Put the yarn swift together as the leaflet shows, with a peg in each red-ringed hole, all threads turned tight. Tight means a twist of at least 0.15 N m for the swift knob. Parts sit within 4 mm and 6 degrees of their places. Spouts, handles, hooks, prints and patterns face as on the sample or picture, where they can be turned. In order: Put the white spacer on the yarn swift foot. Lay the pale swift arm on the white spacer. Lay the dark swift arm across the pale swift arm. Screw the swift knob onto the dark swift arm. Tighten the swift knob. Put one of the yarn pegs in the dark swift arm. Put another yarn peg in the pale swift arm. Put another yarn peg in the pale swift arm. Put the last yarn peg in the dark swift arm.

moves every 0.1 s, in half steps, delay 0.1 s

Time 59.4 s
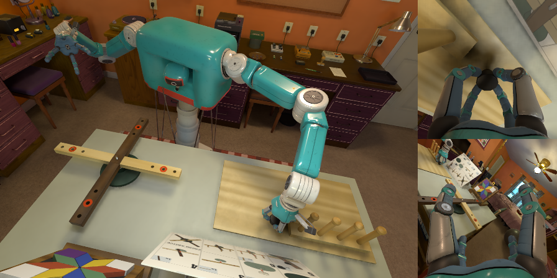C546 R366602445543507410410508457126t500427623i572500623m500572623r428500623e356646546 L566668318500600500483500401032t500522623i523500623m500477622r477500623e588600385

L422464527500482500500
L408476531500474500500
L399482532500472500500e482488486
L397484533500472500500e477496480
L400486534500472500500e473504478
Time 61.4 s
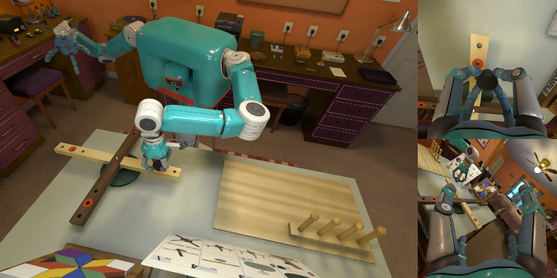C546 R366602445543507410410508457126t500427623i572500623m500572623r428500623e356646546 L459645354500600500571500429032t500522623i523500623m500477622r477500623e527602365

L400484534498474501500
L403482534498474501500
L401482535498474501500
L404488533498476501500
L424510526500480500500
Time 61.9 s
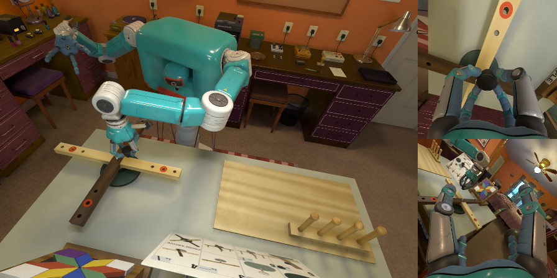C546 R366602445543507410410508457126t500427623i572500623m500572623r428500623e356646546 L434640363500600500585500447032t500522623i523500623m500477622r477500623e505599370

L451532518500488500500
L476538508500494503500
L494532502
L503520500500500500500
hold
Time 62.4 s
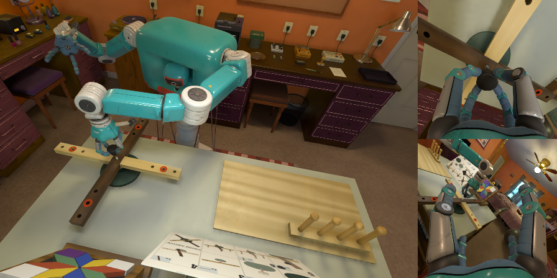C546 R366602445543507410410508457126t500427623i572500623m500572623r428500623e356646546 L422646367499600500590501456032t500522623i523500623m500477622r477500623e494601376

hold
hold
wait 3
L501504502
L500508503
L500510503
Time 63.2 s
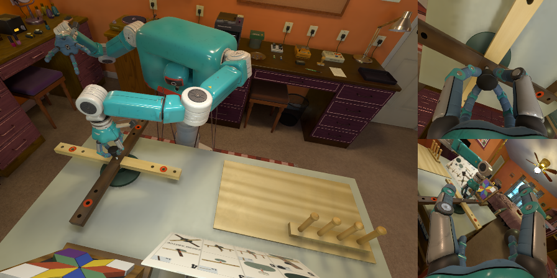C546 R366602445543507410410508457126t500427623i572500623m500572623r428500623e356646546 L422648367500600500590500456032t500522623i523500623m500477622r477500623e494602376

L501512502
L501512502
L501512502
L501512502
L501512502
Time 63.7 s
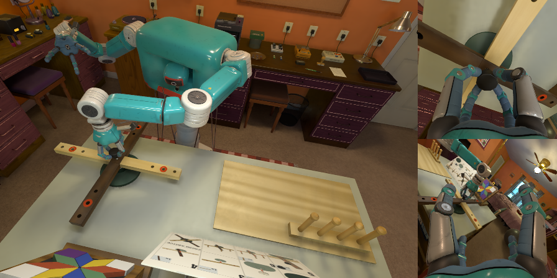C546 R366602445543507410410508457126t500427623i572500623m500572623r428500623e356646546 L422651367500600500590500456032t500522623i523500623m500477622r477500623e494603376

L500512503
L500510503
L501508502
hold
hold
